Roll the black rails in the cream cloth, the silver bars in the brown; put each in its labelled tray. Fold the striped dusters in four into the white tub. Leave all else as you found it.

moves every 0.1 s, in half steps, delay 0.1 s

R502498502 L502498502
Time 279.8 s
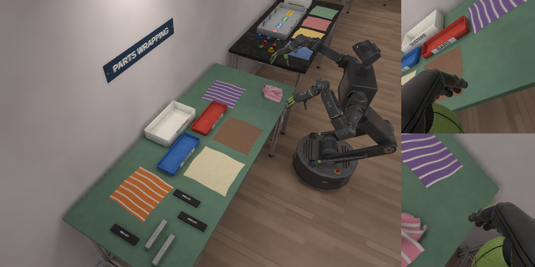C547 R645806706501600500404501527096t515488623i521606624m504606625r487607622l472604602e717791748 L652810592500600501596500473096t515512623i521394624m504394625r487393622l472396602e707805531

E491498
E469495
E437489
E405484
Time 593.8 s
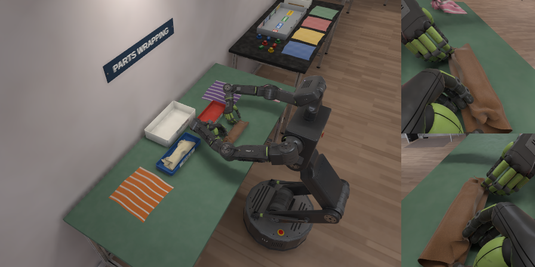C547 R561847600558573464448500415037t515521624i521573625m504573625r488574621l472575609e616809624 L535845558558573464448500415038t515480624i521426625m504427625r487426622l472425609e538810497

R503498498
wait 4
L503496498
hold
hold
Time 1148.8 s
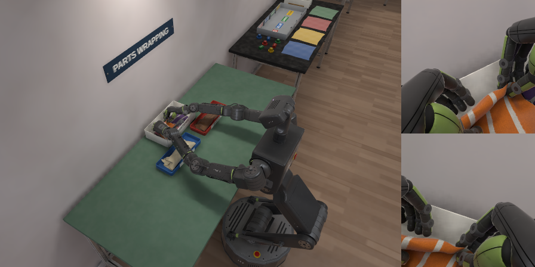C547 R439843593443579478421456544000t515536625i523550626m504551625r488547622l472549610e557805570 L433842575485585550574544448029t515475624i521431625m504431625r488431622l472428609e499812473

L502490496
L502484496501500497500
L502474496
L502468496498500497500
L504462495495500496500
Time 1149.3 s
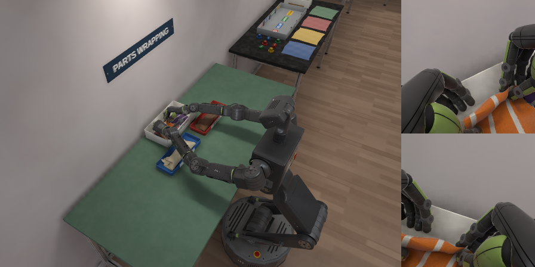C547 R439843593443579478421456544000t515536625i523550626m504551625r488547622l472549610e557805570 L433839575486585550574543448029t515475624i521431625m504431625r488431622l472428609e498811473

L505460492495498496500
L506454487494498494500
L510448482492500491500
L513446475489500490500
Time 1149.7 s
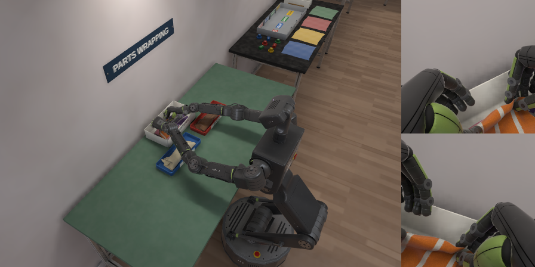C547 R439843593443579478421456544000t515536625i523550626m504551625r488547622l472549610e557805570 L433831573489588547576538448029t515475624i521431625m504431625r488431622l472428609e496807472

L514448470489500490500e484468482
L518456465489500490500
L519462462486498490500
L524466459485498488500
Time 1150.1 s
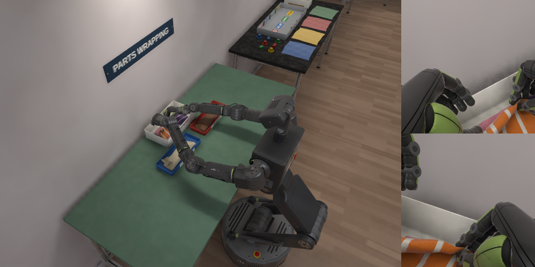C547 R439843593443579478421456544000t515536625i523550626m504551625r488547622l472549610e557804570 L436821567495592540579528445029t515475624i521431625m504431625r488431622l472428609e492801467

L530468453487500487500
L531474445487500487500
L535478443485500488500
L530484450489500490500
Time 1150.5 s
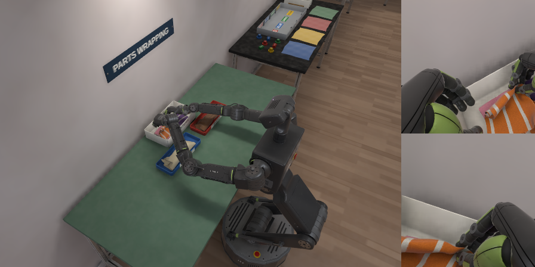C547 R439843593443579478421456544000t515536625i523550626m504551625r488547622l472549610e557804570 L442815557503595530581515444029t515475624i521431625m504431625r488431622l472428609e489799461

L523490465493500493500
R506496499 L512496481
hold
hold
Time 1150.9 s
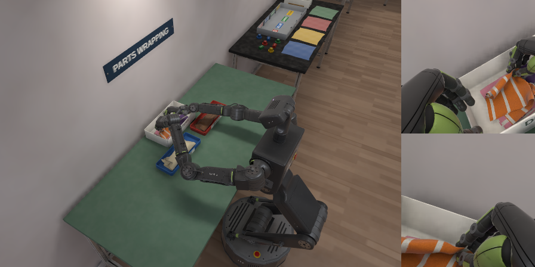C547 R439843593443579478421456544000t515536625i523550626m504551625r488547622l472549610e557804570 L447813548508597525582508444029t515475624i521431625m504431625r488431622l472428609e487799456

hold
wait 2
L503498501
L501498502
hold
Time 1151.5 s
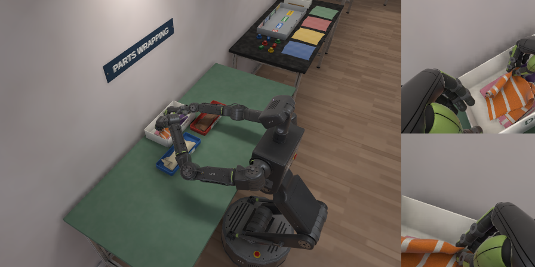C547 R439843593443579478421456544000t515536625i523550626m504551625r488547622l472549610e557804570 L447813548509597524582507443029t515475624i521431625m504431625r488431622l472428609e487799456

hold
hold
R507488496 L505494492t500506500i500494500m500494500r500494500l501494500
R508480495497498502500 L509492487502500499500t500514500i500487500m500486500r500487500l501489500
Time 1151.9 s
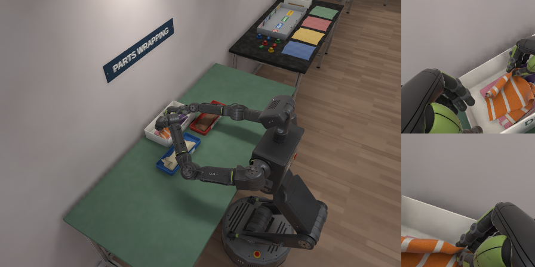C547 R439843593443579478421456544000t515536625i523550626m504551625r488547622l472549610e557804571 L447812548508597524582507443031t515476624i521430625m504430625r488430622l472427609e487799456

R513472494494496501500 L510488482r500487500
R514468491492496503500 L512486481503502498500i500492500
R515464493492496503500 L512486478l500496500
R515466493492496503500 L512486478502500496500
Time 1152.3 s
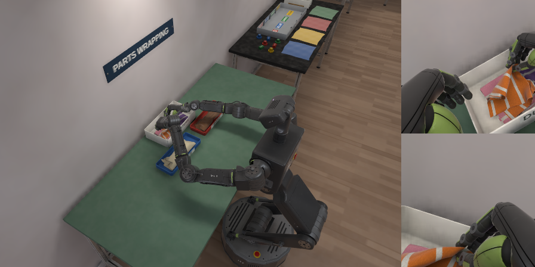C547 R441837592443577473421457544000t515536625i523550626m504551625r488547622l472549610e560804575 L449811545510596526582507443056t515489624i521418625m504417625r488417622l473417609e487799453

R512466493492496503500 L513486480502500496500
R512466493492496503500 L513490483503500498500
R514464491491498501500 L514492484503500498500
R513464494493498500500e511480517 L513490483502500496500
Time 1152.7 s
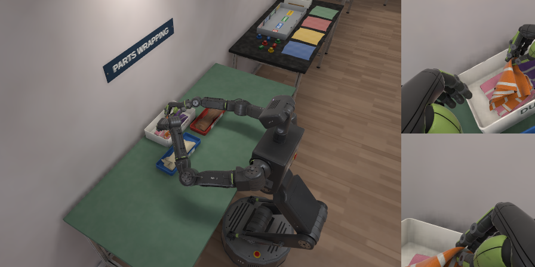C547 R443830591442575467421458544000t515536625i523550626m504551625r488547622l472549610e563803579 L451808541512595529582507443057t515489624i521417625m504417625r488417622l473415609e486800448

R513464494493498500500 L514490484
R514466491493498500500 L512492485501500497500
R514466491492498498500 L512492485502500496500
R512466493492498498500 L512492485
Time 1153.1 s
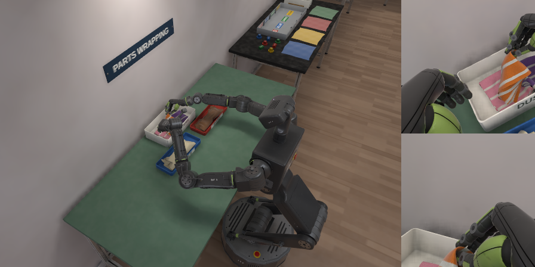C547 R445823589443573462420461546000t515536625i523550626m504551625r488547622l472549610e566799584 L453807538514595530582506443057t515489624i521417625m504417625r488417622l473415609e486801445

R513466494493498500500 L512492485503498498500
R513466494493498500500 L512492485
R512466493493498500500 L514492484501500497500e498496485
R515466493493498500500 L514492484502500496500
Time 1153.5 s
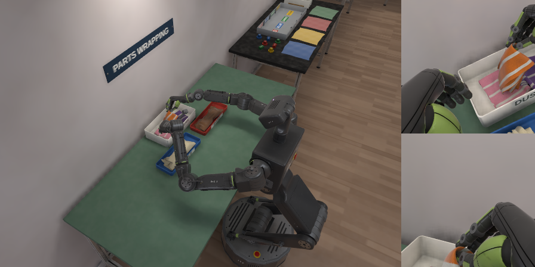C547 R447816588444571457419465547000t515536625i523550626m504551625r488547622l472549610e568796586 L456806535515594532583506444057t515489624i521417625m504417625r488417622l473415609e486802442

R515466493493498497500 L512490485
R512466493493500497500 L513492487501500497500
R512466493493500497500 L513492487501500497500
R515466493493500497500 L512490485503498498500
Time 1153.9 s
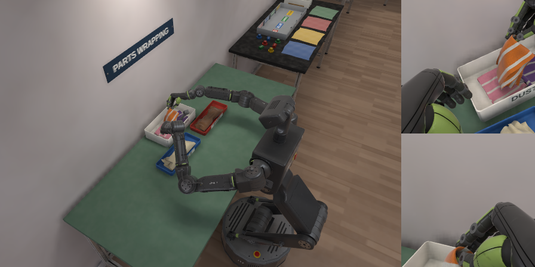C547 R449809587446570453418469548000t515536625i523550626m504551625r488547622l472549610e570793588 L458804532517593533583504444057t515489624i521417625m504417625r488417622l473415609e485802438

R514466491494500499500 L514490484
R514468491493500497500 L515490486501500497500
R514466491493498497500 L513490487501500497500
R512468493495498496500 L511490488502500496500
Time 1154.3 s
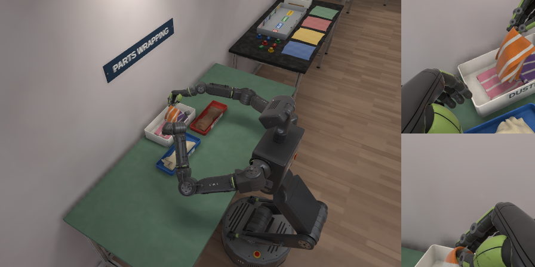C547 R451802585447568449417473549000t515536625i523550626m504551625r488547622l472549610e572789590 L461802529518592534584504445057t515489624i521417625m504417625r488417622l473415609e485802436

R510474494496500498500 L511492491
R508480495497500499500 L509494492
hold
hold
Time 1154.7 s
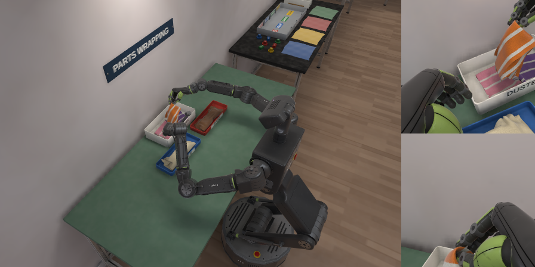C547 R453798584449568447417475550000t515536625i523550626m504551625r488547622l472549610e572787591 L463801527520591535584503445057t515489624i521417625m504417625r488417622l473415609e485803434

hold
R503498498
hold
hold
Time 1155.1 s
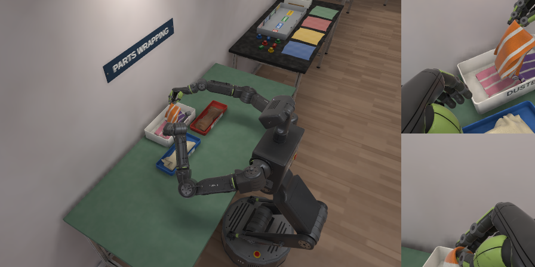C547 R453798584449568447417475550000t515536625i523550626m504551625r488547622l472549610e573787591 L463801527520591535584503445057t515489624i521417625m504417625r488417622l473415609e485803434

hold
hold
hold
hold
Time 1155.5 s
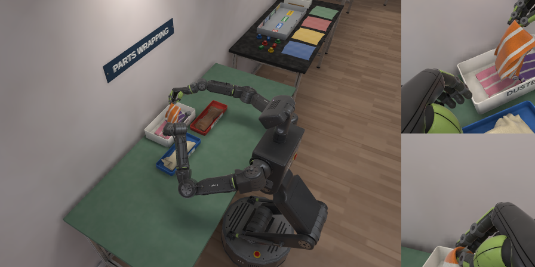C547 R453798584449568447417475550000t515536625i523550626m504551625r488547622l472549610e573787591 L463801527520591535584503445057t515489624i521417625m504417625r488417622l473415609e485803434

hold
hold
hold
hold
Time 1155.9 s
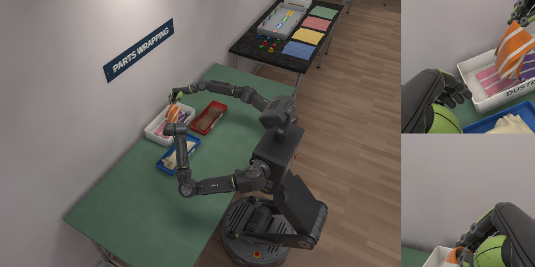C547 R453798584449568447417475550000t515536625i523550626m504551625r488547622l472549610e573787591 L463801527520591535584503445057t515489624i521417625m504417625r488417622l473415609e485803434

hold
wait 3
R503492498502502496500 L501498494502498499500
R503484498506504491500 L501498490503498498500
R502478496510504489500e487462491 L501498487505500497500
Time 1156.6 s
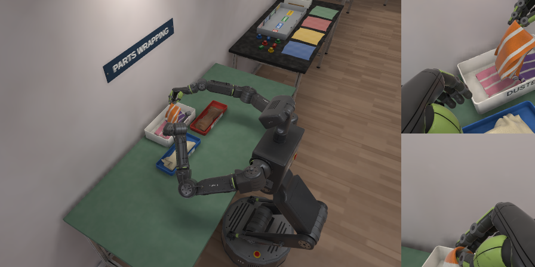C547 R453798584449569448417476550000t515536625i523550626m504551625r488547622l472549610e572786591 L463801527520591536584503446057t515489624i521417625m504417625r488417622l473415609e485803433

R504476495513506487500 L499498484508500497500
R505476497515506486500 L499498484508500497500
R506478494515506486500 L500500486507500496500
R507482496514506484500 L501498487507500496500
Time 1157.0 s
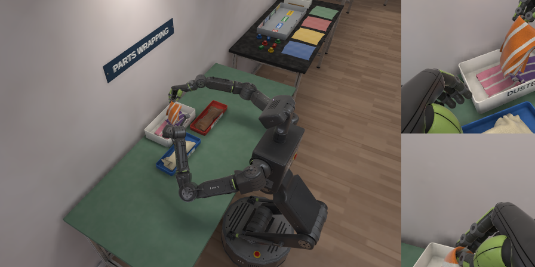C547 R453793584454578456417480551000t515536625i523550626m504551625r488547622l472549610e571777590 L462802524522589540584504446057t515489624i521417625m504417625r488417622l473415609e486805429

R506484494514506484500 L501500487507500496500
R511488491514504484500 L503500486506500494500
R516490488514502484500 L503498486504500495500
R524492482514502484500 L503496486504498495500
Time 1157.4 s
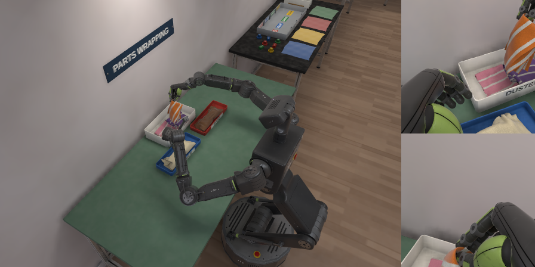C547 R455791583463587467416484553000t515536625i523550626m504551625r488547622l472549610e568771586 L462802521525586545584503446057t515489624i521417625m504417625r488417622l473415609e487807425

R531492478514502484500 L504498488504498495500
R537494477515502483500 L504498488504500495500
R540494473514502484500 L504498488504500495500
R540496473514502484500e510470496 L505498490504500495500
